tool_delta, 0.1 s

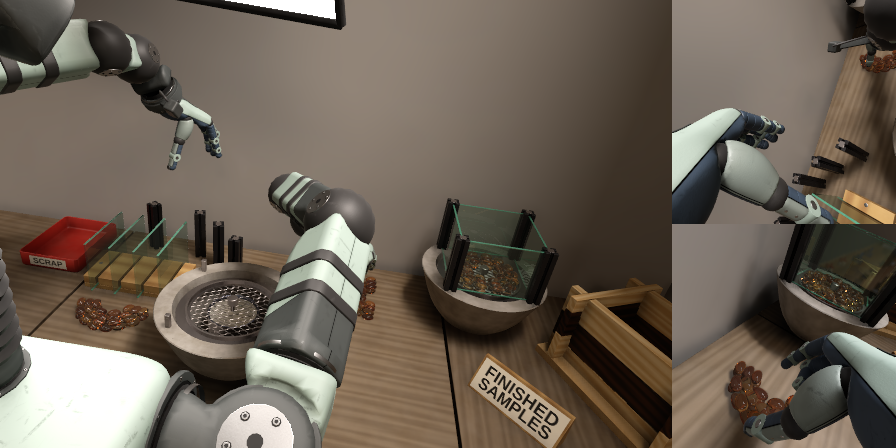R 101 550 851, 3 88 48, 100 -2 -3, 40, tips 13 3 105, 13 76 106, 5 36 63, -8 34 56. L -216 329 809, -1 100 1, -59 0 -81, 81, tips 13 10 103, 18 -89 104, 3 -89 105, -11 -90 102. Base. Camera 1490, 5 47 88, 99 -11 0

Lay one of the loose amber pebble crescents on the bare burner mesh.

R490508523498502507499t500500499i500500500m500500500r500500500 L500500500 B500500500
